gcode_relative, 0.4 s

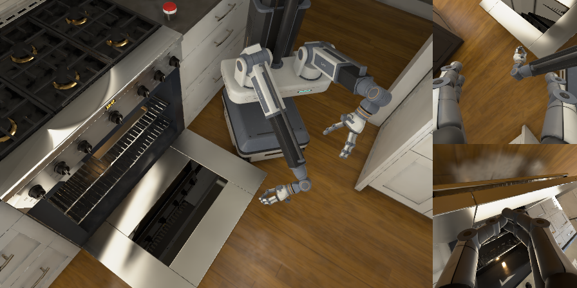R 620 -214 275, -3 -84 -53, 88 -28 39, 0, tips 0 -5 144, 12 3 146, -12 4 146. L 604 20 766, 26 -52 -82, -96 -1 -30, 126, tips 0 75 145, 12 -74 147, -12 -74 147. Camera 1125 -637 1805, -50 14 -85, 21 98 4

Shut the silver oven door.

T1 G91 G1 X0.0 Y-0.1 Z-31.0 A0.0 B0.0 C0.0 S0.6
T2 G91 G1 X0.1 Y0.9 Z-30.5
